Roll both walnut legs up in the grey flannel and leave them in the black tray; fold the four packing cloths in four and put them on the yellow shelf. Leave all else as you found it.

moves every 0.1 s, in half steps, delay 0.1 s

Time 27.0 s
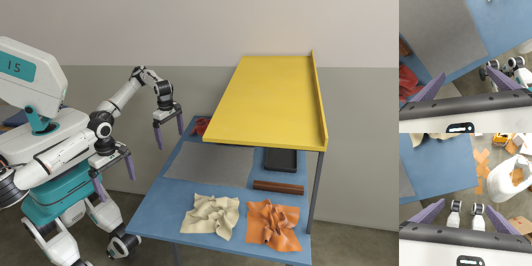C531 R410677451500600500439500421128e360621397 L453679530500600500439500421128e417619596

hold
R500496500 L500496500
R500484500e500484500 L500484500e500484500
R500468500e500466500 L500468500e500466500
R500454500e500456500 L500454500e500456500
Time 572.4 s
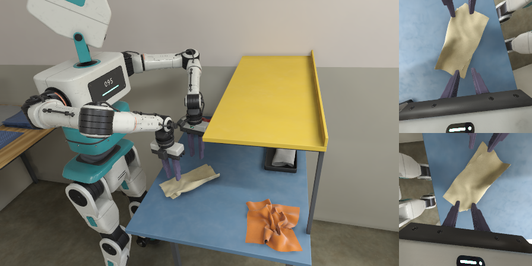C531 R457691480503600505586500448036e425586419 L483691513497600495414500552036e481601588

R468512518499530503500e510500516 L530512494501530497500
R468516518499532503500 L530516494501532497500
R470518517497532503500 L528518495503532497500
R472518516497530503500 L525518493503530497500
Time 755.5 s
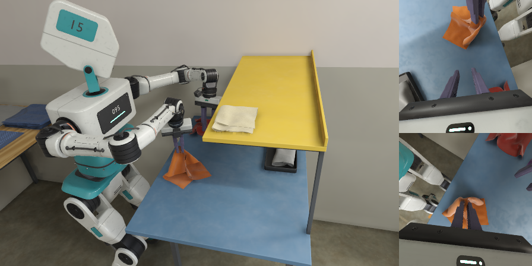C531 R463685519497597525599500511011e433620434 L497678546491598485414500550038e467631619

R488528521505504502500
R490530518505504502500
R493530515504504501500
R493526511504504499500
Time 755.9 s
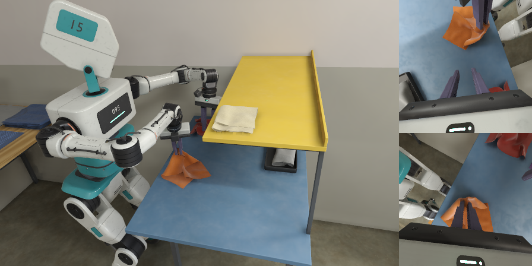C531 R460691524497596529600501507011e434624435 L496678546491598485414500550038e467631620

R494520506
R497514503502502499500
hold
hold
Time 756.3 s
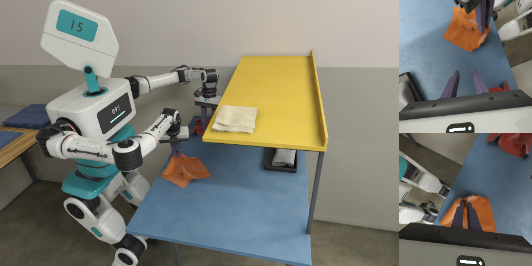C531 R459696525498595531600500505011e434627434 L496678546491598485414500550038e467631620

hold
R502500499500500500519
hold
R500500500
hold
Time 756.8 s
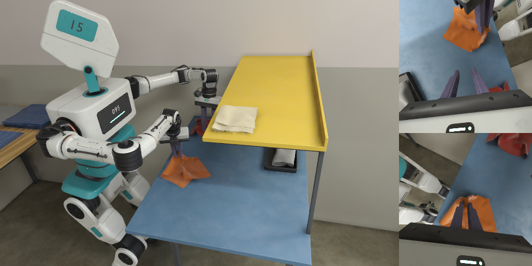C531 R459696525499595531600500504024e434627434 L496678546491598485414500550038e467631620

hold
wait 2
R500502500
L499500498500502500500
R501496496498504501500e501488497 L499502492500504500500
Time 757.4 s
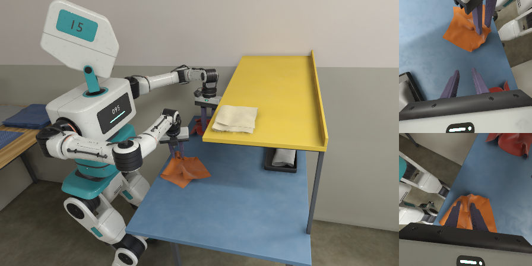C531 R459696525499595531600500504030e434627434 L496678546491598485414500550038e467631620

R501484491498510501500 L499504485500506500500
R503470484496514499500 L498508475500510500500
R501462478496518499508 L494512464500512500500
R502472476496520501500 L493514462500512500500
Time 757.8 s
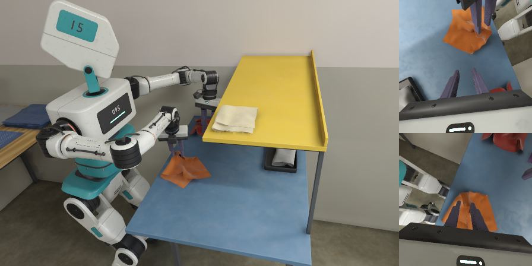C531 R459692523501596529600500496030e433624433 L496679542490598485417500556038e469632617

R502488476496524501500 L496512463500510500500
R503496473496526501500 L496512465500510500500
R503500471496526501500 L494512466500512500500
R504500469495526504500 L495510468500512500500
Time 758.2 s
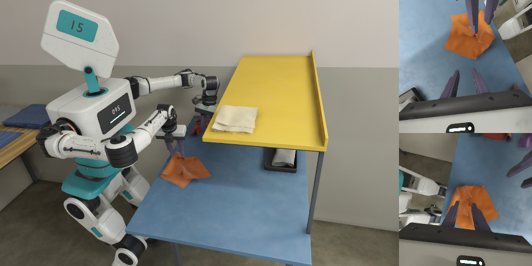C531 R460689517506597526598500478038e432620430 L495682534489598487422500562038e473634610

R504500469495526504500e490482484 L495510468499512498500
R506500468496528501500 L495512468499512498500
R505500466496528501500 L495512468500510500500
R505500466496526501500 L495512468500510500500
